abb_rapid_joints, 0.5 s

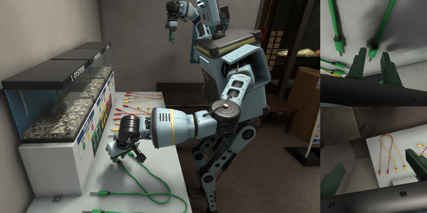R joints 23 126 34 119 -40 98 -136, 295 -316 401, 0 0 -100, 0 100 0, 110. L joints 81 59 -63 67 100 -67 -55, 587 443 31, 28 -40 -87, 81 58 0, 27. Torso joints 455. Base. Camera 479 1061 545, -8 -90 -42, -100 7 3
T_ROB_R: MoveAbsJ [22.9,126.4,34.3,119.2,-40.4,97.8,-136.3], vmax, fine, tool0;
T_ROB_R: g_MoveTo 110.0;
T_ROB_L: MoveAbsJ [80.7,59.1,-63.3,67.0,100.1,-66.7,-55.4], vmax, fine, tool0;
T_ROB_L: g_MoveTo 27.2;
Set_torso [455.3];
Set_base [0.0,0.0,0.0];

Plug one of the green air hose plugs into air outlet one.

T_ROB_L: MoveAbsJ [79.7,57.2,-63.4,65.4,99.3,-65.3,-55.5], vmax, fine, tool0;
T_ROB_L: g_MoveTo 24.2;
Set_base [0.0,0.2,0.0];
